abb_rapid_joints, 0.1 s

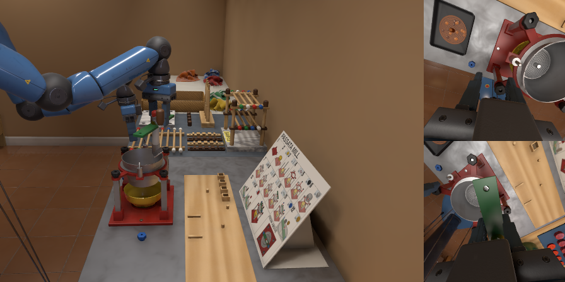R joints -26 46 67 0 -114 -34, 612 47 336, 0 0 -100, 86 -50 0, 31. L joints 1 12 103 3 -109 3, 522 212 225, 12 -4 -99, 5 -100 5, 45. Torso joints 824. Base. Camera 552 -977 683, 21 90 -37, 98 -21 4
T_ROB_R: MoveAbsJ [-26.3,46.5,67.2,-0.2,-113.8,-33.5], vmax, fine, tool0;
T_ROB_R: g_MoveTo 31.2;
T_ROB_L: MoveAbsJ [0.8,12.4,103.4,2.8,-108.9,3.2], vmax, fine, tool0;
T_ROB_L: g_MoveTo 44.9;
Set_torso [824.5];
Set_base [0.0,0.0,0.0];

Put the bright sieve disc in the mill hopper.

T_ROB_R: MoveAbsJ [-30.9,43.7,69.9,-0.2,-113.6,-42.2], vmax, fine, tool0;
T_ROB_R: g_MoveTo 11.9;
T_ROB_L: MoveAbsJ [5.2,12.2,97.5,1.6,-105.4,2.6], vmax, fine, tool0;
Set_base [0.0,-0.1,0.0];
